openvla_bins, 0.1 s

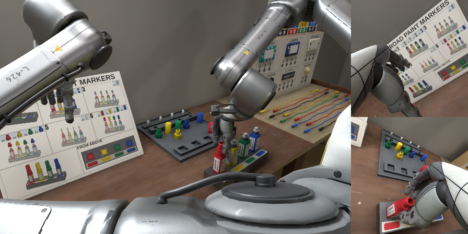R 133 81 759, -3 90 44, -17 -44 88, 34, tips 15 26 134, 25 76 135, 7 76 135, -11 43 71. L -258 -23 609, -3 90 44, 61 36 -70, 104, tips 9 10 133, 25 -112 135, 7 -113 135, -11 -113 131. Base. Camera 530, 3 -90 -44

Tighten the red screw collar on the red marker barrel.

127 130 130 130 114 121 84 128 128 128 128 128 128 128 128 128 128 128 128 128 128 128 128 128 128 255 128 128 128 128 128 128 128 128 128 128 128 128 128 128 128
